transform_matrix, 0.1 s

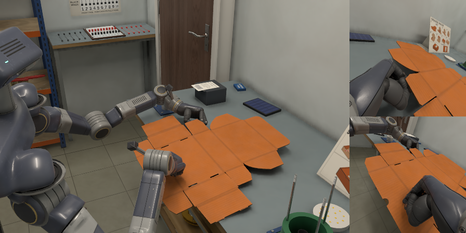R 456 -32 13, -5 35 -94, 81 56 17, 0, tips 21 44 80, 17 47 124, 6 43 74, -10 40 66, -22 39 60. L 696 164 30, -10 -85 -52, -97 20 -13, 0, tips 21 -44 81, 18 -47 124, 6 -43 74, -10 -40 66, -22 -38 60. Base. Camera 117 -898 727, 36 81 -47, 91 -40 0
right matrix: -0.580 0.813 -0.050 0.456 0.753 0.558 0.350 -0.032 0.312 0.165 -0.936 0.013; gripper: 0.000; thumb: 0.021 0.044 0.080; index: 0.017 0.047 0.124; middle: 0.006 0.043 0.074; ring: -0.010 0.040 0.066; little: -0.022 0.039 0.060
left matrix: -0.215 -0.971 -0.101 0.696 -0.495 0.198 -0.846 0.164 0.842 -0.132 -0.524 0.030; gripper: 0.000; thumb: 0.021 -0.044 0.081; index: 0.018 -0.047 0.124; middle: 0.006 -0.043 0.074; ring: -0.010 -0.040 0.066; little: -0.022 -0.038 0.060
base: 0.000 0.000 0.000

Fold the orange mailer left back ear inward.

right matrix: -0.717 0.696 0.033 0.489 0.669 0.675 0.311 -0.024 0.194 0.245 -0.950 0.037; index: 0.017 0.046 0.124; middle: 0.006 0.044 0.075
left matrix: -0.216 -0.971 -0.100 0.696 -0.494 0.197 -0.847 0.165 0.842 -0.134 -0.522 0.031; thumb: 0.022 -0.044 0.081; index: 0.017 -0.047 0.125; middle: 0.006 -0.043 0.075
